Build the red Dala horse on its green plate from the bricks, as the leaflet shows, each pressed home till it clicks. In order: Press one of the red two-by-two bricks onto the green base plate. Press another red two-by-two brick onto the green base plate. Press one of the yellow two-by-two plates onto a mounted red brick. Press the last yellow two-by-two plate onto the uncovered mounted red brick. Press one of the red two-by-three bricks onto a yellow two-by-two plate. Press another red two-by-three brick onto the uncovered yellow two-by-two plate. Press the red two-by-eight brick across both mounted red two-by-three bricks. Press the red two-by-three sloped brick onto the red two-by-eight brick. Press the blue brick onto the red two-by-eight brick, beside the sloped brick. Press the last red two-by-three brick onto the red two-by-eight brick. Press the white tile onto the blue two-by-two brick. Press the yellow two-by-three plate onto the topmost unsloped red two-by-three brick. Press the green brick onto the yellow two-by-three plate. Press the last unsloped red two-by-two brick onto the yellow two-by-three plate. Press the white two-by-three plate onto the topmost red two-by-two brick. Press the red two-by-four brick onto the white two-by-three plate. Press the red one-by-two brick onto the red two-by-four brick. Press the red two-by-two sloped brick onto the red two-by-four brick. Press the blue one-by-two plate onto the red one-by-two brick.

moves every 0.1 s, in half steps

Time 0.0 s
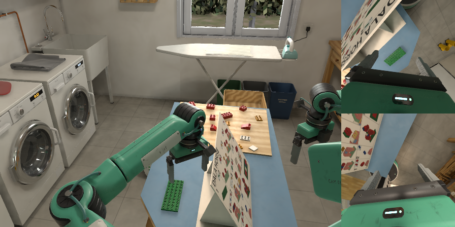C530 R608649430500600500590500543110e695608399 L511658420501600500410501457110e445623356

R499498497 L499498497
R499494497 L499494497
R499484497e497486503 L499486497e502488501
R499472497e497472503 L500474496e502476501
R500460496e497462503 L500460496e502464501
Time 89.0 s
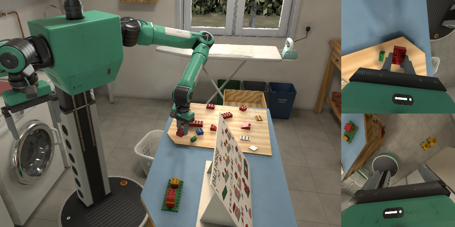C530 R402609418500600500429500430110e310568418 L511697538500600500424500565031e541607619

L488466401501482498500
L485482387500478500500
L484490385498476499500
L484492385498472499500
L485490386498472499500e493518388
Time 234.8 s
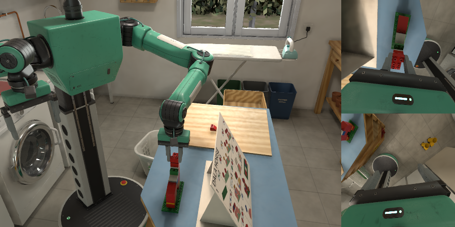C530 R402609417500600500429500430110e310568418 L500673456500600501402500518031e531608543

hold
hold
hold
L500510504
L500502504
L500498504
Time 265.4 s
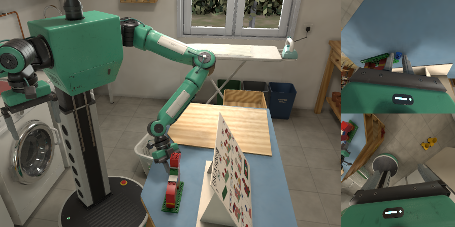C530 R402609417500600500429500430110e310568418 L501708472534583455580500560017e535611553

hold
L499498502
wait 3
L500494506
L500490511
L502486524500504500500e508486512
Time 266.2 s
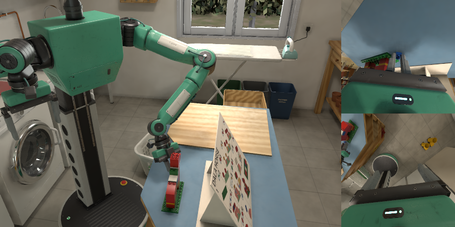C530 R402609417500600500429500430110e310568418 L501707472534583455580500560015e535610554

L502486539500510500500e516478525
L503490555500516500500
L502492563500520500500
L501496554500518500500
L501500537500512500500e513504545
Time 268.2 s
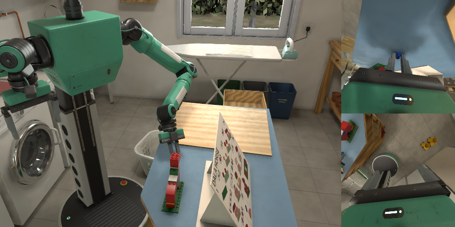C530 R402609418500600500429500430110e310568418 L503708500520583447594500534016e519649617

hold
hold
L499498502500500500516
L499494502
L499492502
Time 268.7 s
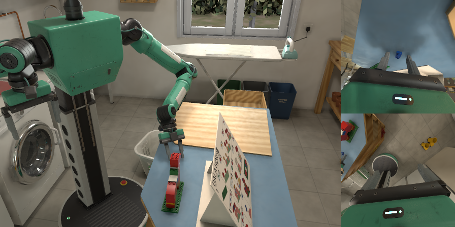C530 R402609417500600500429500430110e310568418 L503707500520583447594500534049e519649617

L499490504504500501500
L498490506509500504500
L498490506515498506500
L500490504517492511500
L500490504515478516500
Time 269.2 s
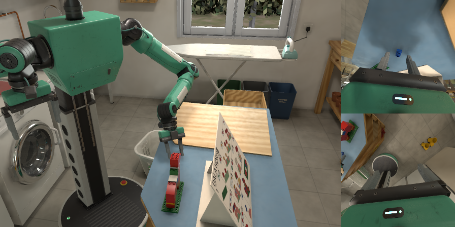C530 R402609417500600500429500430110e310568418 L502705501517588456593501537049e521648614

L498490506513464522500
L496490505512452526500
L499490504511444528500
L499490502511438528500
L501492503512434526500e476530472
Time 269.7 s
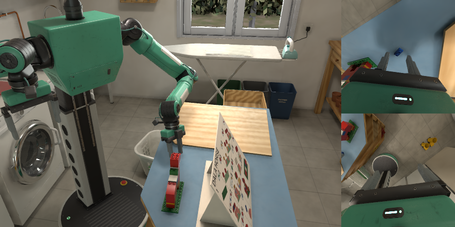C530 R402609417500600500429500430110e310568418 L502703501511596472565514574049e519653607

L501492503510430523500e471534468
L499490502511430521500e472532466
L500490500514430518500e474528460
L501492498515432516500e482518457
L501494498517436513500e507496458
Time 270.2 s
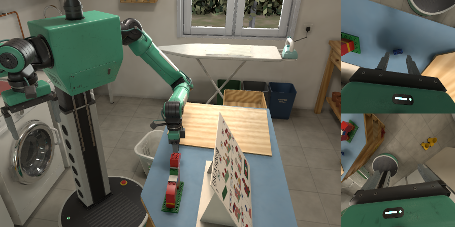C530 R402609417500600500429500430110e310568418 L502701501504599490504510599049e512660598

L501492498515444510500e528476459
L501492498512458507500e531472469
L502494501509470504500e521480478
L501496503504482501500
L500496500500490500500
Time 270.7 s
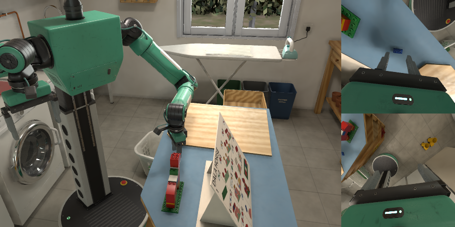C530 R402609417500600500429500430110e310568418 L503699500500600501468499595049e517656591

L500498500500496500500
hold
hold
hold
hold
L499498504
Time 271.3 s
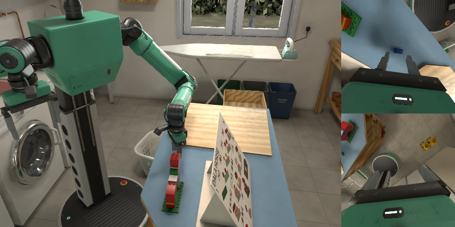C530 R402609417500600500429500430110e310568418 L503699499500600501466499594049e517656591

hold
hold
hold
L501510503
L501522503498498499500
L499530502
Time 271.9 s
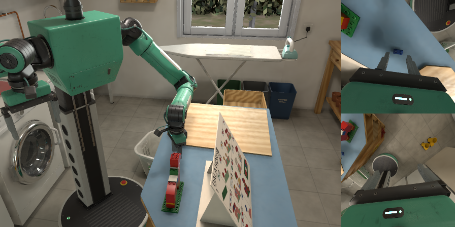C530 R402609417500600500429500430110e310568418 L503702500500600501466500594049e517656591

L499532504
L499528502
L499522502
L501514503
L501506503
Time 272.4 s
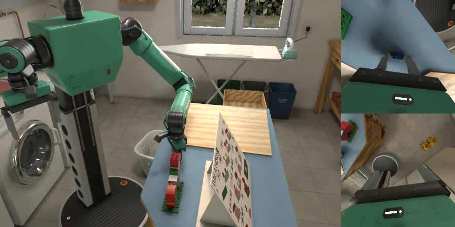C530 R402609417500600500429500430110e310568418 L503709500500600500466500594049e515658592

hold
L499500502
L499500502499500502460
L499498502499500502460
L501498503500500500461
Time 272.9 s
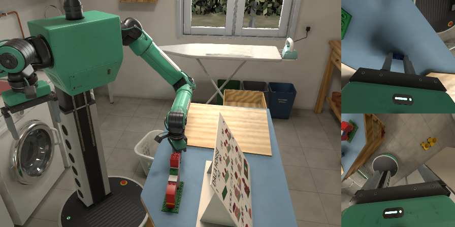C530 R402609417500600500429500430110e310568418 L503709500499600500466500594031e515658592

hold
hold
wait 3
L499482502
L499462502
L499442502
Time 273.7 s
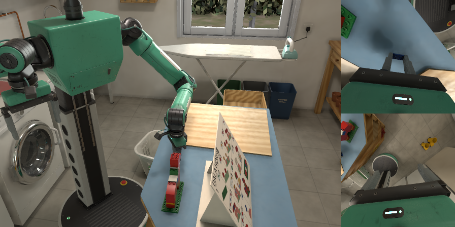C530 R402609417500600500429500430110e310568418 L503705500500600500466500594031e516657592

L499426502
L500414500500496500500e539460483
L500408494500490500500e557436474
L501406485500474500500e559424462
L502408473500456500500e552422453
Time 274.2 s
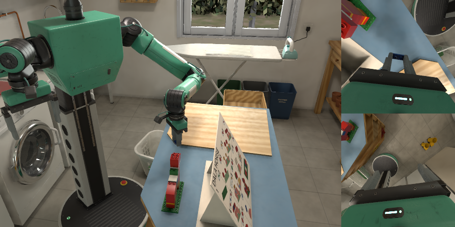C530 R402609417500600500429500430110e310568418 L503680497500600500453500588031e527644587

L501416458500442500500e542424439
L501424445500436500500e534426432
L501434434499432502500e526426424
L502442428497430501500e516428423
L498454420498434499500e499452418
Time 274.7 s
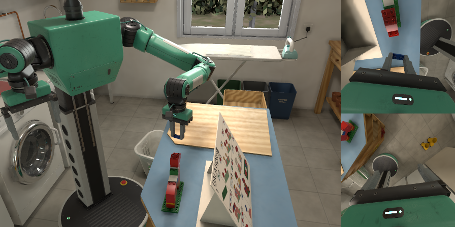C530 R402609417500600500429500430110e310568418 L503662480500600500411500545031e536624568

L494468414498442499500e488462414
L490492413498458499500e479470415
L489510415498474499500e471484423
L487526433498488499500
L491532456
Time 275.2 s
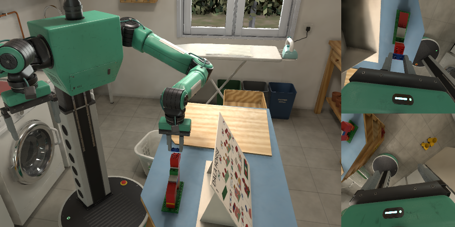C530 R402609417500600500429500430110e310568418 L501663459500600501402500518031e530618548

L496526477
L499516491
hold
L499500502
hold
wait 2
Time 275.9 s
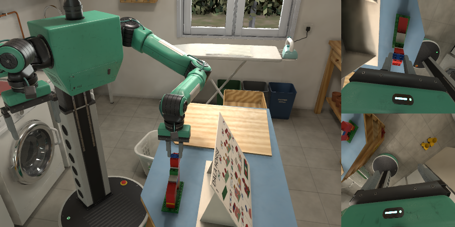C530 R402609417500600500429500430110e310568418 L500667455500600500402500518031e527620545

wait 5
L499500504500498500500
L496502505
hold
L499502504
L499502502
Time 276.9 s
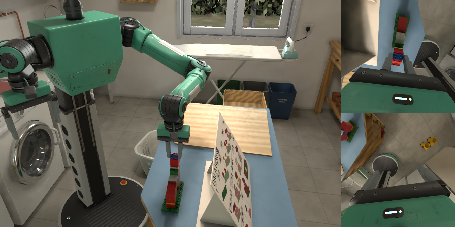C530 R402609417500600500429500430110e310568418 L499667456500600500402500517031e527620545

L501504503
L501506503
L500510504
L500514504
L500516504
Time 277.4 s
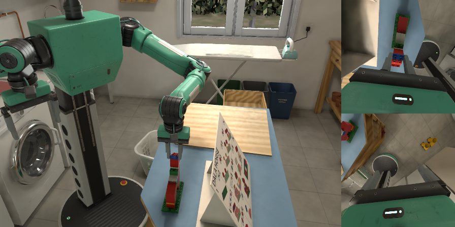C530 R402609417500600500429500430110e310568418 L499669456500600500402500517031e527621545

hold
hold
L501508503
L501502503
L499500504
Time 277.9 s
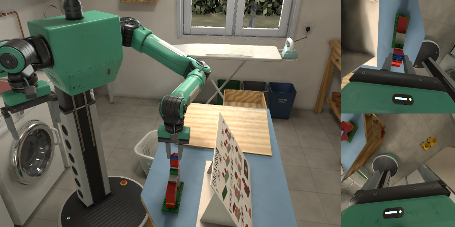C530 R402609417500600500429500430110e310568418 L500669456500600500402500517031e527621545

L499498504500500500517
hold
hold
hold
L500496504
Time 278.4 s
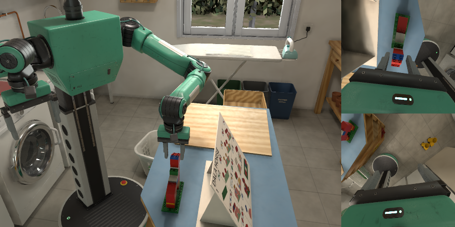C530 R402609417500600500429500430110e310568418 L499669456500600500402500518048e527621545

L499484504
L491468507
L468458516
L445456526
L424456538
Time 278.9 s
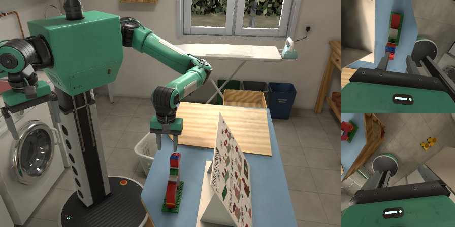C530 R402609417500600500429500430110e310568418 L491660459500600500402500517048e528618545

L414456542e504474489
L419462538e506462485
L434470533e506454483
L455480524e502470488
L472488517e499486491
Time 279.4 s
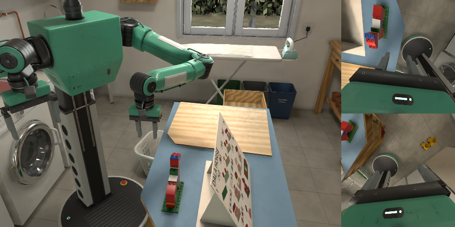C530 R402609417500600500429500430110e310568418 L474652467500600500402500517048e529610542

L486494510e498498495
hold
hold
hold
hold
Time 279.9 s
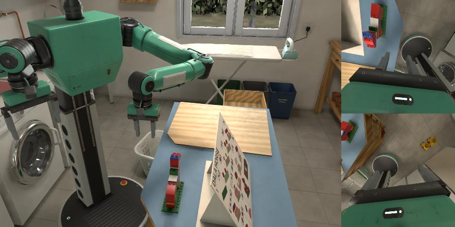C530 R402609417500600500429500430110e310568418 L473652468500600500402500517048e529610541

hold
hold
hold
hold
